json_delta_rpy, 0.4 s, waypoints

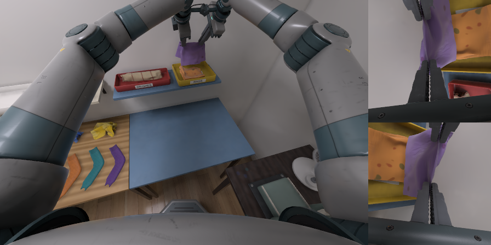R 909 -97 544, 54 31 -78, 77 20 61, 4. L 884 2 547, 63 -2 -78, -77 -19 -61, 4. Base. Head 0 52. Camera 134 -1 806, 62 0 -79, 0 -100 0

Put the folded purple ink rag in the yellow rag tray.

{"right": {"position": {"x": 42.3, "y": 1.9, "z": -32.3}, "rotation": {"roll": 0.7, "pitch": -3.5, "yaw": 0.2}, "grip": 0.00}, "left": {"position": {"x": 42.3, "y": 1.6, "z": -31.2}, "rotation": {"roll": 0.8, "pitch": -3.2, "yaw": 0.0}, "grip": 0.05}, "base": {"forward": 0.1, "left": 0.0, "turn_left": 0.0}, "head": {"pan": 0.0, "tilt": -0.1}}
